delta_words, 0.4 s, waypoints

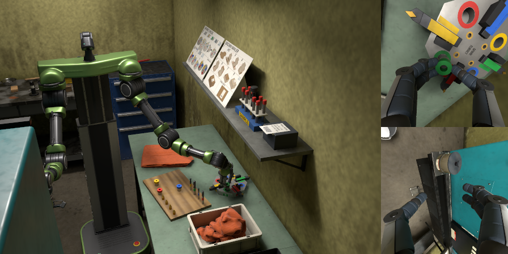R -635 1135 1208, 17 74 -65, 20 -67 -71, 70, tips 0 -44 146, 12 43 147, -12 43 147. L 202 1310 1800, 8 99 10, 64 -13 76, 22, tips 0 20 144, 12 -19 146, -12 -18 146. Base. Camera 1386, -1 46 89, 100 1 0

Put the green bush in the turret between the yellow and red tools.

R left 1 open 1t500498500i500501500m500501500 L left 3 down 1 near 2 tipaway 0 close 15t500481492i500517494m500516494 B500500500
